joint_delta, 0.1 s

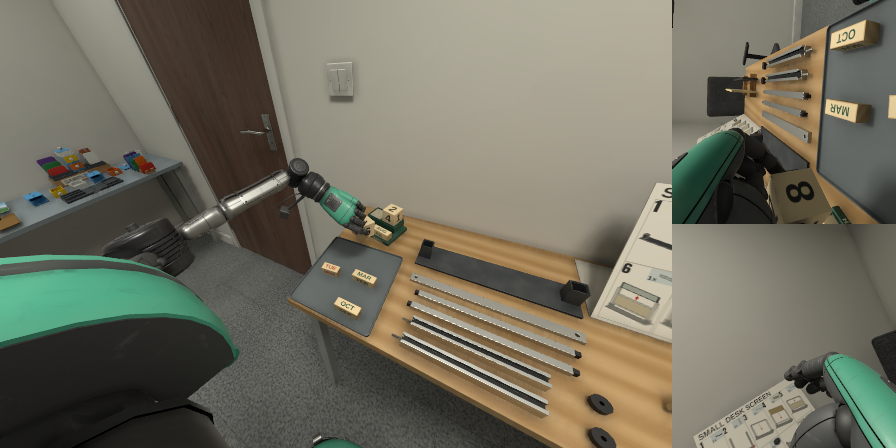R joints -20 8 89 141 104 -62 29, 268 -456 376, 83 50 -24, 56 -74 39, 96, tips 15 -12 123, 21 106 124, 4 106 125, -13 107 122, -28 104 102. L joints 46 63 -36 83 117 -72 -127, 553 313 127, 59 -26 -76, 41 91 1, 27, tips 15 -17 124, 15 -75 125, 6 -44 67, -10 -39 59, -21 -39 53. Torso joints 220. Base. Head 36 32. Camera 140 53 531, 60 50 -63, 58 -81 -9

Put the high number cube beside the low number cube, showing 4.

R500500499500499500500500 L506520504552454603652485t501485497i502515497m500500498r500499499l500499499 B500500500
